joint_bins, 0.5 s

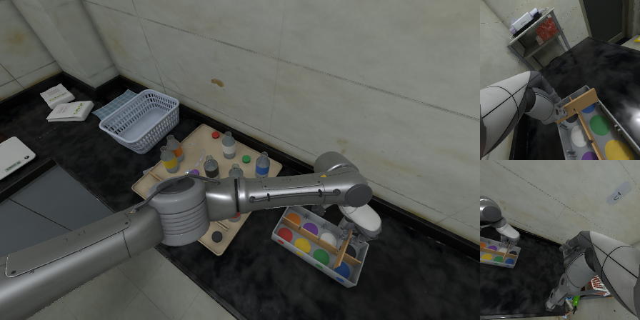R joints 81 56 -44 100 -113 97 -126, 631 -152 1206, 0 0 -100, 100 0 0, 104, tips 9 -10 133, 25 112 135, 7 113 135, -11 113 131. L joints 64 20 -45 49 85 -63 -44, 788 54 862, -5 -7 -100, -34 94 -5, 0, tips 17 -43 135, 19 -57 136, 7 -48 68, -11 -46 60. Torso joints 745. Base. Camera 451 71 1470, 33 50 -80, 81 -58 -3

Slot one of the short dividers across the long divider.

128 128 128 128 128 128 128 255 128 128 128 128 128 128 128 128 128 128 128 128 127 128 128 128 127 129 128 1 128 128 128 128 128 128 128 128 128 128 128 128 128 128 128 128
